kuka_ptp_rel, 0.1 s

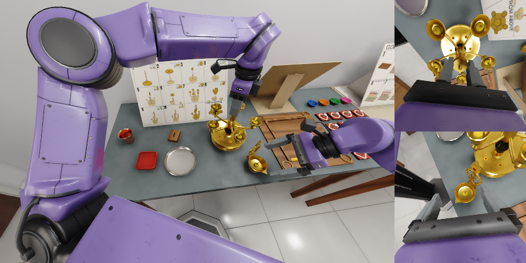R joints 114 75 75 126 108 81 -78, 382 -151 102, -10 64 -77, 99 16 0, 94. L joints 138 7 57 77 112 100 103, 495 1 184, 0 0 -100, 99 -16 0, 33. Torso joints 608. Base. Head 18 52. Camera 121 23 498, 59 19 -79, 31 -95 0

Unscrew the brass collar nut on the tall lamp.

L: PTP_REL {A1 0.74, A2 -0.56, A3 -1.09, A4 -0.04, A5 1.46, A6 -0.57, A7 11.59}
L: GRIP(0.0)
